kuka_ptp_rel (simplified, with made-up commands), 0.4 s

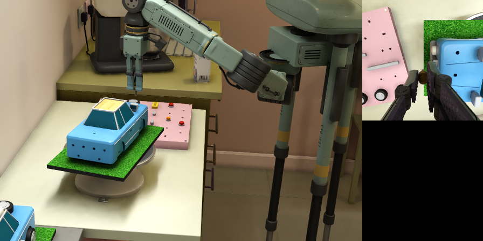R joints -55 111 65 87 -112 -114 -9, 705 59 1089, 0 0 -100, 55 84 -1, 12. Torso joints 613. Base. Camera 1088 1668 1662, -29 -88 -38, -96 29 5

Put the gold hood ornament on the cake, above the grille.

PTP_REL {A1 2.52, A2 0.69, A3 3.38, A4 -11.06, A5 3.84, A6 -0.74, A7 9.56}
GRIP(0.1)
